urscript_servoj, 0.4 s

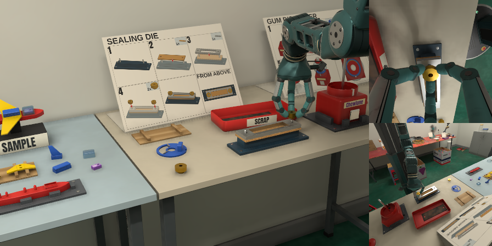R joints 39 15 76 -13 -58 -157, 400 -281 77, -5 9 -99, -51 85 10, 23, tips 0 -20 151, 17 10 151, -18 10 151. Torso joints 835. Base. Camera -125 799 517, 60 -71 -37, -77 -64 -4
servoj([0.6854, 0.2551, 1.3215, -0.2207, -1.0209, -2.7345])
rq_move(215)
set_thumb([0.000, -0.020, 0.151])
set_index([0.017, 0.010, 0.151])
set_middle([-0.018, 0.010, 0.151])
set_torso([0.835])
set_base([0.000, 0.000, 0.0000])

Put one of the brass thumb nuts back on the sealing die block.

servoj([0.6854, 0.2583, 1.2867, -0.2258, -0.9895, -2.7257])
rq_move(240)
set_thumb([0.000, -0.005, 0.144])
set_index([-0.001, -0.001, 0.141])
set_middle([0.000, -0.002, 0.141])
set_base([0.000, 0.000, -0.0001])
